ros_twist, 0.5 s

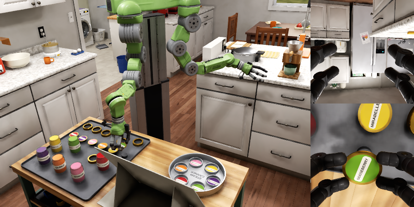R 362 -443 69, 0 0 -100, -64 77 -1, 34, tips 18 -25 130, 18 24 130, -18 25 130, -18 -26 130. L 329 636 170, 77 54 -35, -58 82 0, 67, tips 18 42 147, 18 -42 147, -18 -42 147, -18 42 147. Base. Camera 1420 -846 883, -77 44 -46, 52 85 -5

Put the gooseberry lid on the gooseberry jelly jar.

right_twist: {linear: {x: -0.136, y: -0.146, z: 0.119}, angular: {x: -0.01, y: 0.00, z: -0.49}}
right_gripper: {position: 0.019}
right_thumb: {thumb_x: 0.000, thumb_y: 0.000, thumb_z: 0.000}
right_index: {index_x: 0.000, index_y: 0.000, index_z: 0.000}
right_middle: {middle_x: 0.000, middle_y: 0.000, middle_z: 0.000}
right_ring: {ring_x: 0.000, ring_y: 0.000, ring_z: 0.000}
left_twist: {linear: {x: 0.000, y: 0.000, z: 0.000}, angular: {x: 0.00, y: 0.00, z: 0.00}}
left_gripper: {position: 0.068}
left_thumb: {thumb_x: 0.000, thumb_y: 0.000, thumb_z: 0.000}
left_index: {index_x: 0.000, index_y: 0.000, index_z: 0.000}
left_middle: {middle_x: 0.000, middle_y: 0.000, middle_z: 0.000}
left_ring: {ring_x: 0.000, ring_y: 0.000, ring_z: 0.000}
cmd_vel: {linear: {x: 0.000, y: 0.000}, angular: {z: 0.000}}
